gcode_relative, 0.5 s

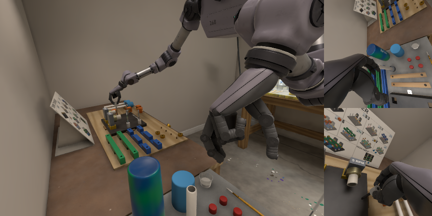R 406 -679 142, 4 -4 -100, 87 -49 5, 11, tips 14 35 123, 22 61 124, 5 61 124, -12 43 56, -28 40 51. L 450 342 298, 4 38 -93, -52 80 30, 65, tips 15 -7 125, 24 -86 125, 5 -87 125, -11 -40 66, -27 -37 60. Base. Camera 686 470 466, -48 -81 -32, -85 53 -5

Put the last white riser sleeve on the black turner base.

T1 G91 G1 X-0.1 Y-0.3 Z-58.3 A0.0 B0.0 C0.0 S0.0
T2 G91 G1 X0.0 Y0.0 Z0.0 A0.0 B0.0 C0.0 S64.8
